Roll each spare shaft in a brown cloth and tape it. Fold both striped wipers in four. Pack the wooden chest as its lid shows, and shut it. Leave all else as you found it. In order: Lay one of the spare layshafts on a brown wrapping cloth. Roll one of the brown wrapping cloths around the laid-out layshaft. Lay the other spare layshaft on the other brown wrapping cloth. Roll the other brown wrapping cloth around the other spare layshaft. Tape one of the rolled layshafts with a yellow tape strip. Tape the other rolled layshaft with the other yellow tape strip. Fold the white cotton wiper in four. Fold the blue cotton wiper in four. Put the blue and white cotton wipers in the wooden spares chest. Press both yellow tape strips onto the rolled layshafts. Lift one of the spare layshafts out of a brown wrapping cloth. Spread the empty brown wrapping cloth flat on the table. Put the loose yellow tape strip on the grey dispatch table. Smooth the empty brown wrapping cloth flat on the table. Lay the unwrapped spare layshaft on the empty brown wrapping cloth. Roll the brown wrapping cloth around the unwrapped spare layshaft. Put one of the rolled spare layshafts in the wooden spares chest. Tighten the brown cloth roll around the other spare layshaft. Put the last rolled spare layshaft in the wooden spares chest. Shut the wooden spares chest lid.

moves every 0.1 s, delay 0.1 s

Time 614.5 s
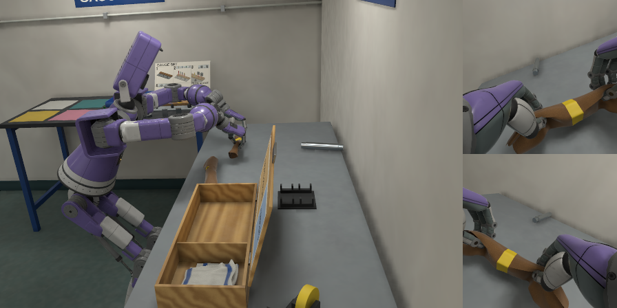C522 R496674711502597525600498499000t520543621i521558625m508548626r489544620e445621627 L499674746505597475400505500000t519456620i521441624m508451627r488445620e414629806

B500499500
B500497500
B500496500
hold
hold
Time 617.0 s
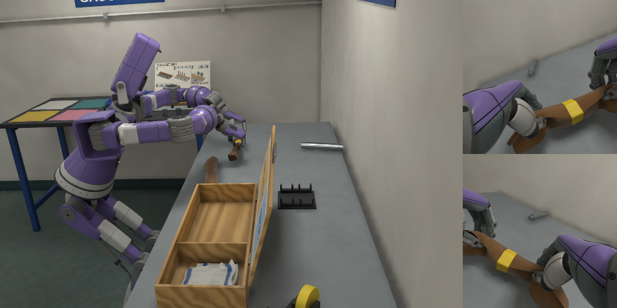C522 R496674703502597525600498499000t520543621i521558625m508548626r489544620e445621619 L498674738505597475400505500000t519456620i521441624m508451627r488445620e413629798

B500494500
B500495500
B500494500
B501494500
B501494500
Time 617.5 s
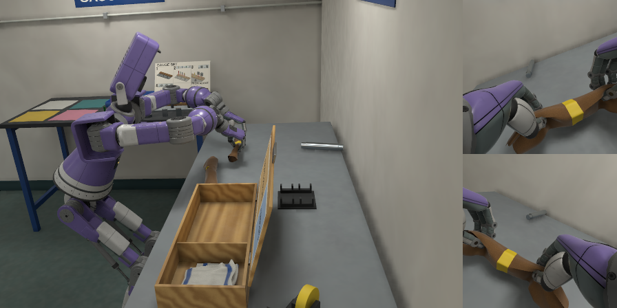C522 R496674700502597525600498499000t520543621i521558625m508548626r489544620e445621616 L498674735505597475400505500000t519456620i521441624m508451627r488445620e413629795

B501495500
B500495500
B500495500
B500495500
B500495500
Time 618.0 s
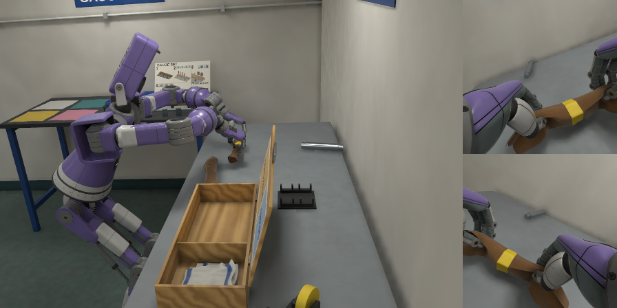C522 R496674697502597525600498499000t520543621i521558625m508548626r489544620e445621613 L498674732505597475400505500000t519456620i521441624m508451627r488445620e413629793

B500495501
B500495501
B501496500
B501496500
B500496500
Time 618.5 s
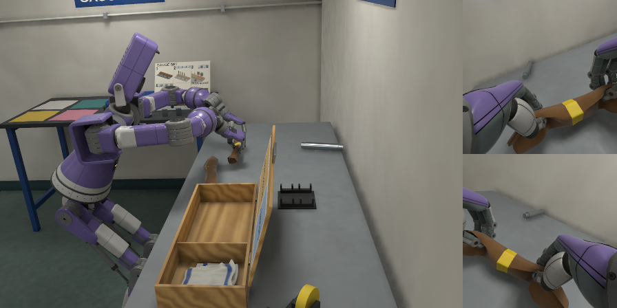C522 R496674695502597525600498500000t520543621i521558625m508548626r489544620e445621611 L498674730505597475400505499000t519456620i521441624m508451627r488445620e413629791

B500496500
B500497500
B500497500
hold
B500498500
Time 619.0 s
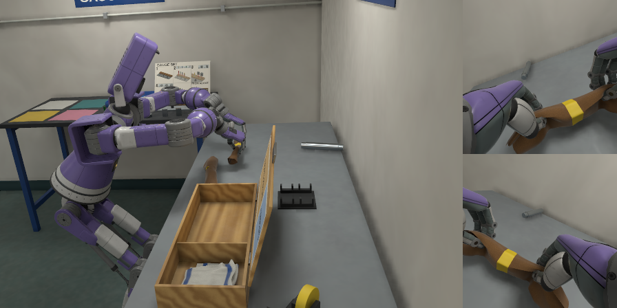C522 R496674693502597525600498500000t520543621i521558625m508548626r489544620e444621610 L498674728505597475400505499000t519456620i521441624m508451627r488445620e413629789

hold
B500498500
hold
hold
hold
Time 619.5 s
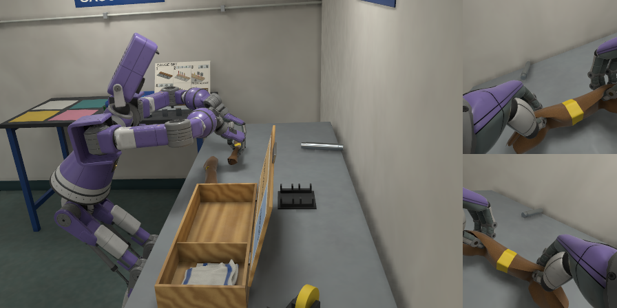C522 R495674692502597525600498500000t520543621i521558625m508548626r489544620e444621609 L497674727505597475400505499000t519456620i521441624m508451627r488445620e412629788

B501497500
B501494500
B501493500
B500494500
hold
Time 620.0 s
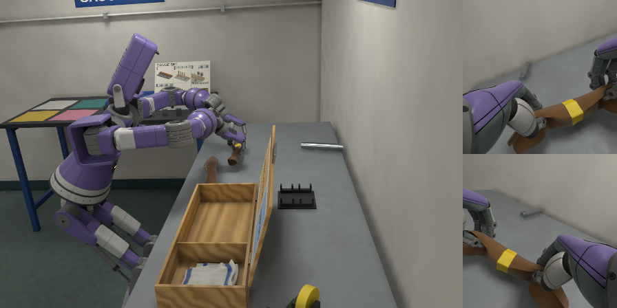C522 R496674690502597525600498500000t520543621i521558625m508548626r489544620e444621607 L498674725505597475400505499000t519456620i521441624m508451627r488445620e413629786

hold
hold
B500499500
hold
B500498500
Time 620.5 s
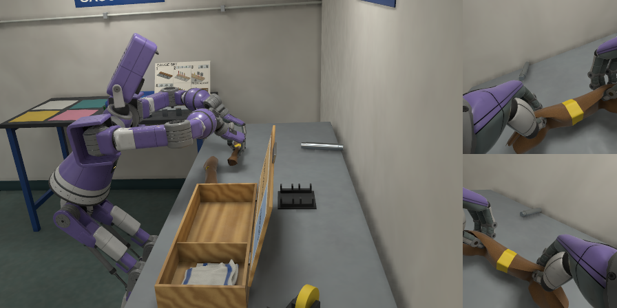C522 R495674690502597525600498500000t520543621i521558625m508548626r489544620e444621606 L497674725505597475400505499000t519456620i521441624m508451627r488445620e412629785

B500498500
B501497500
B501497500
B500497500
B500497500
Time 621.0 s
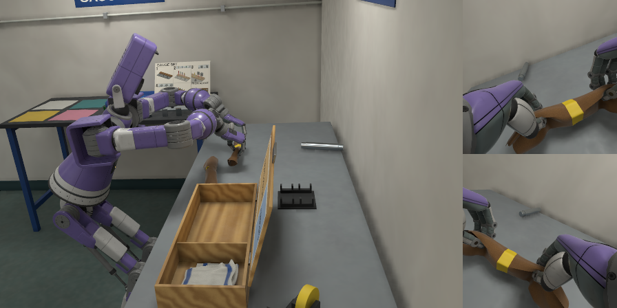C522 R496674688502597525600498500000t520543621i521558625m508548626r489544620e444621605 L498674723505597475400505499000t519456620i521441624m508451627r488445620e413629784

B500496500
B500496500
B500495500
B501495500
B501495501
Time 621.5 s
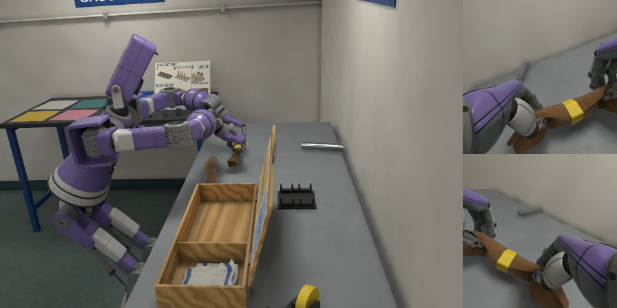C522 R495674686502597525600498500000t520543621i521558625m508548626r489544620e444621603 L497674721505597475400505499000t519456620i521441624m508451627r488445620e412629782

B500495500
B500495500
B500495500
B501495501
B500494500
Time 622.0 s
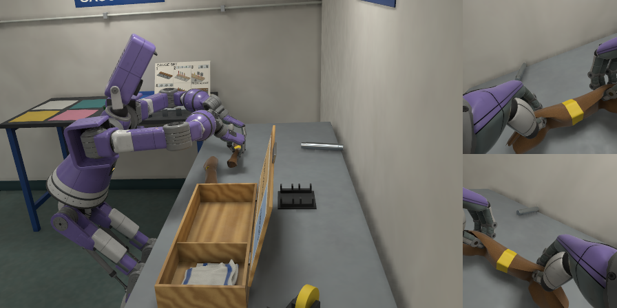C522 R495674684502597525600498500000t520543621i521558625m508548626r489544620e444621600 L497674719505597475400505499000t519456620i521441624m508451627r488445620e412629780

B500494500
B500494500
B501495500
B501495500
B501494500
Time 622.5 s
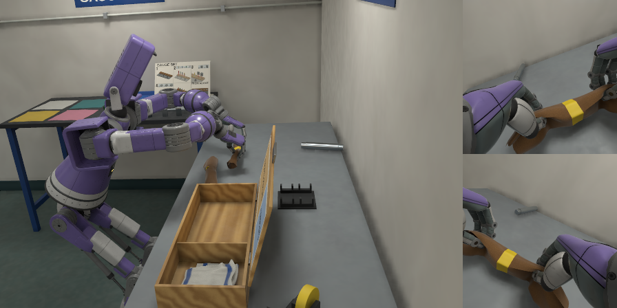C522 R495674681502597525600498500000t520543621i521558625m508548626r489544620e444621597 L497674716505597475400505499000t519456620i521441624m508451627r488445620e412629777

B500494500
B500494500
B500495500
B500495500
B500495500
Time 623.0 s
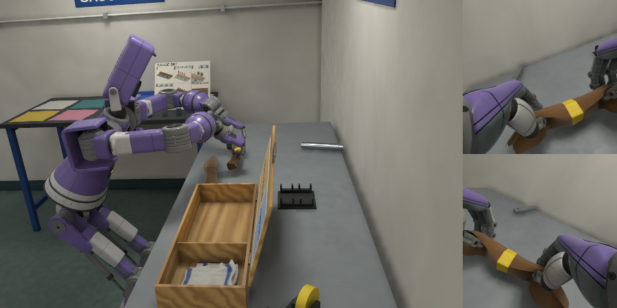C522 R495674678502597525600498500000t520543621i521558625m508548626r489544620e444621595 L497674713505597475400505499000t519456620i521441624m508451627r488445620e412629774

B501495500
B501495500
B500495500
B500495500
B500496501
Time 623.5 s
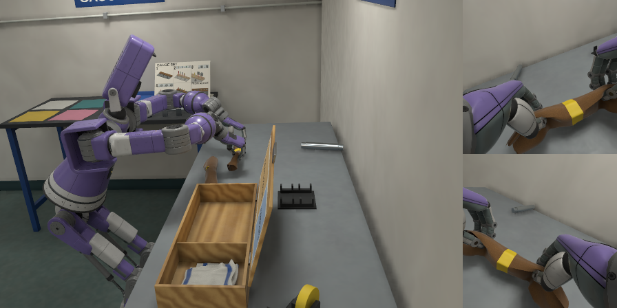C522 R495674675502597525600498500000t520543621i521558625m508548626r489544620e444621592 L497674710505597475400505499000t519456620i521441624m508451627r488445620e412629771

B500496501
B500497500
B501497500
B501497500
B500497500
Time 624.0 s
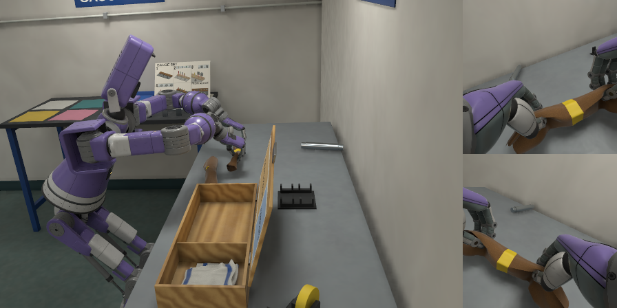C522 R495674674502597525600498500000t520543621i521558625m508548626r489544620e444621590 L497674709505597475400505499000t519456620i521441624m508451627r488445620e412629769

hold
B500498500
hold
hold
hold
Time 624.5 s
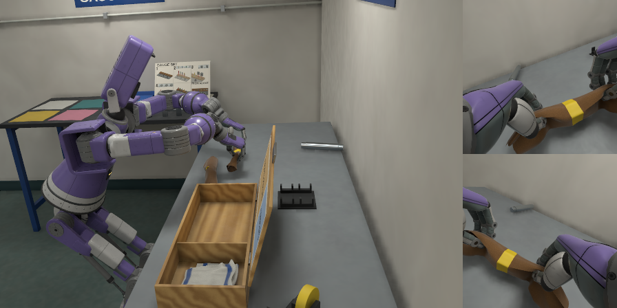C522 R495674673502597525600498500000t520543621i521558625m508548626r489544620e444621589 L497674708505597475400505499000t519456620i521441624m508451627r488445620e411629768

B500499500
B500497500
B500496500
B500496500
hold
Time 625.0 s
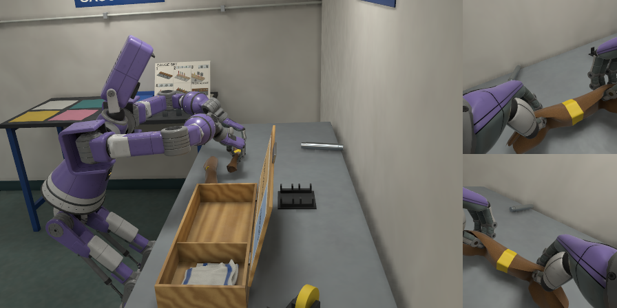C522 R495674671502597525600498500000t520543621i521558625m508548626r489544620e444621588 L496674706505597475400505499000t519456620i521441624m508451627r488445620e411629767

hold
hold
B500499500
hold
B500498500
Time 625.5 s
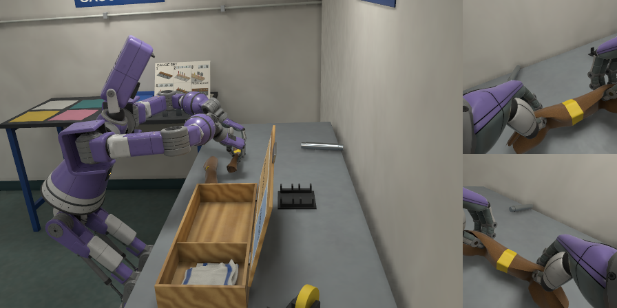C522 R495674671502597525600498500000t520543621i521558625m508548626r489544620e444621588 L496674706505597475400505499000t519456620i521441624m508451627r488445620e411629767

B501498500
B501497500
B500497500
B500496500
B500496500
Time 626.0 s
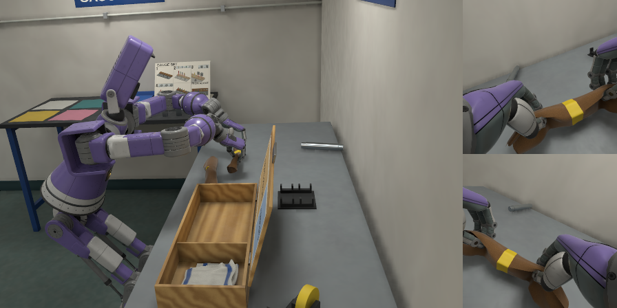C522 R495674670502597525600498500000t520543621i521558625m508548626r489544620e444621586 L497674705505597475400505499000t519456620i521441624m508451627r488445620e411629765

B500496500
B500496500
B501496500
B501496500
B500495500
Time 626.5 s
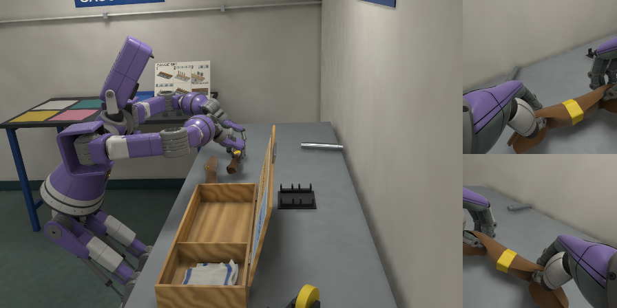C522 R494674668502597525600498500000t520543621i521558625m508548626r489544620e444621584 L496674703505597475400505499000t519456620i521441624m508451627r488445620e411629763

B500495500
B500494500
B500494500
B500494501
B501495501
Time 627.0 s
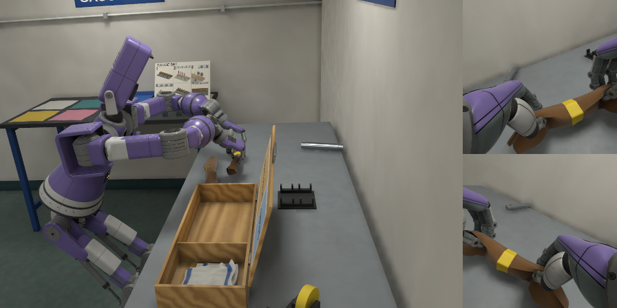C522 R494674665502597525600498500000t520543621i521558625m508548626r489544620e444621581 L496674700505597475400505499000t519456620i521441624m508451627r488445620e411629761

B501495500
B501495500
B500494500
B500494500
B500494500
